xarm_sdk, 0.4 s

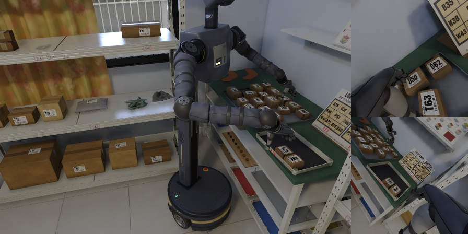R 559 -194 296, 3 13 -99, 23 96 14, 96, tips 15 -12 123, 21 106 124, 4 106 125, -13 107 122, -28 104 102. L 335 619 123, 0 0 -100, -54 -84 0, 85, tips 15 3 125, 21 -96 125, 4 -97 125, -13 -97 122, -27 -95 107. Base. Camera 807 -1077 940, -60 61 -52, 73 68 -4
right.set_servo_cartesian([558.5, -194.2, 295.5, 172.1, -0.1, 166.7])
right.set_gripper_position(850)
right.move_thumb(15.0, -12.1, 123.0)
right.move_index(21.1, 105.7, 124.2)
right.move_middle(4.0, 106.4, 125.3)
right.move_ring(-12.5, 106.7, 121.6)
right.move_little(-28.2, 104.4, 102.2)
left.set_servo_cartesian([335.2, 619.2, 122.5, 179.9, -0.2, -32.6])
left.set_gripper_position(752)
left.move_thumb(15.3, 3.4, 124.5)
left.move_index(21.3, -96.3, 125.3)
left.move_middle(3.6, -96.7, 125.2)
left.move_ring(-12.7, -97.2, 121.5)
left.move_little(-26.9, -94.8, 107.0)
base.move(0.0, 0.0, 0.0)

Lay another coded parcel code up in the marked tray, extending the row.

right.set_servo_cartesian([558.7, -194.5, 295.6, 172.1, -0.1, 166.7])
right.move_thumb(14.9, -12.0, 123.1)
right.move_index(21.1, 105.6, 124.3)
right.move_ring(-12.6, 106.7, 121.6)
right.move_little(-28.2, 104.3, 102.2)
left.set_servo_cartesian([300.4, 709.3, 109.0, 179.9, -0.3, -33.1])
left.move_thumb(15.4, 3.4, 124.5)
left.move_index(21.3, -96.5, 125.2)
left.move_middle(3.7, -96.9, 125.2)
left.move_ring(-12.6, -97.4, 121.5)
left.move_little(-27.6, -97.9, 105.5)
